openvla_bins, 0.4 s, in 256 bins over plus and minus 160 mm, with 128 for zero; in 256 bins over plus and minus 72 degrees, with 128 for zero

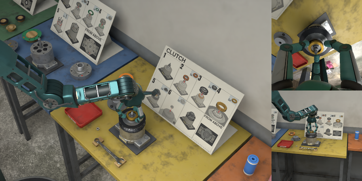R -15 100 1585, -1 69 72, -37 67 -64, 49, tips 0 -34 152, 28 16 152, -29 17 152. Camera 2177, 0 -69 -72

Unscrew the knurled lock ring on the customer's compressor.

128 128 128 128 179 181 86 128 128 128 129 128 128 128 128 128
